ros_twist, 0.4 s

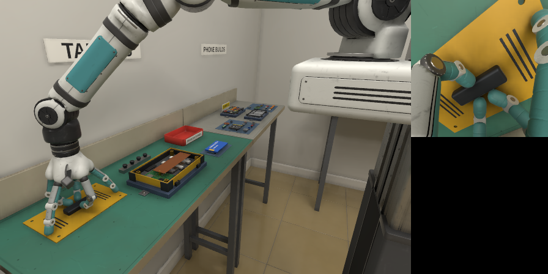R 645 318 11, -1 0 -100, 100 -1 -1, 25, tips 0 -22 133, 95 -31 142, 11 16 133, -11 16 133, -95 -32 142. Base. Camera 105 640 401, 43 -83 -35, -89 -46 1

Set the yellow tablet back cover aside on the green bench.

twist: {linear: {x: 0.000, y: 0.000, z: 0.000}, angular: {x: 0.00, y: 0.00, z: 0.00}}
gripper: {position: 0.037}
thumb: {thumb_x: 0.000, thumb_y: -0.014, thumb_z: 0.001}
index: {index_x: 0.031, index_y: -0.008, index_z: -0.019}
middle: {middle_x: 0.010, middle_y: 0.013, middle_z: -0.002}
ring: {ring_x: -0.011, ring_y: 0.013, ring_z: 0.000}
little: {little_x: -0.035, little_y: -0.007, little_z: -0.024}
cmd_vel: {linear: {x: 0.000, y: 0.000}, angular: {z: 0.000}}
